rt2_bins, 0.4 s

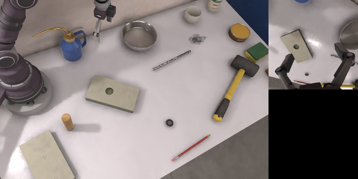R 209 210 208, 2 1 -100, 7 100 1, 86. Camera 388 -276 790, -4 47 -88, 95 28 11

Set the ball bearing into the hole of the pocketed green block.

0 168 107 121 154 105 35 128
